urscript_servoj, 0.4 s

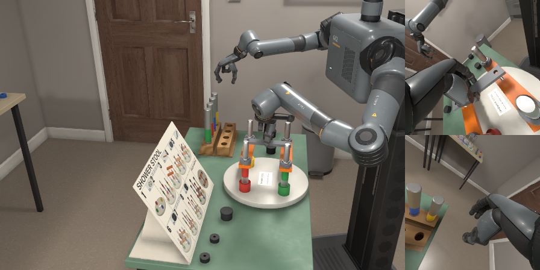R joints -31 63 18 123 37 -65 50, 430 -522 234, 0 -1 -100, 86 -51 0, 49, tips 17 14 124, 26 79 124, 6 80 125, -13 41 67. L joints 32 50 -48 126 84 -69 -48, 387 19 194, 4 -7 -100, 39 92 -5, 23, tips 17 -28 123, 25 -68 125, 6 -67 124, -13 -42 57. Torso joints 718. Base. Camera 800 1314 916, -12 -88 -46, -99 15 -3
servoj([-0.5459, 1.0917, 0.3057, 2.1523, 0.6379, -1.1274, 0.8716]) # right
rq_move(124) # right
set_thumb([0.017, 0.014, 0.124]) # right
set_index([0.026, 0.079, 0.124]) # right
set_middle([0.006, 0.080, 0.125]) # right
set_ring([-0.013, 0.041, 0.067]) # right
servoj([0.5666, 0.8655, -0.8464, 2.2031, 1.4626, -1.2077, -0.8352]) # left
rq_move(194) # left
set_thumb([0.017, -0.028, 0.123]) # left
set_index([0.025, -0.068, 0.125]) # left
set_middle([0.006, -0.067, 0.124]) # left
set_ring([-0.013, -0.042, 0.057]) # left
set_torso([0.718])
set_base([0.000, 0.000, 0.0000])

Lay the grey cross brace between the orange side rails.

rq_move(125) # right
set_index([0.027, 0.080, 0.125]) # right
set_ring([-0.013, 0.041, 0.066]) # right
servoj([0.5505, 0.8629, -0.8582, 2.1917, 1.4443, -1.1902, -0.8471]) # left
rq_move(234) # left
set_thumb([0.019, -0.042, 0.119]) # left
set_index([0.024, -0.060, 0.122]) # left
set_middle([0.006, -0.061, 0.122]) # left
set_base([0.000, 0.000, 0.0002])
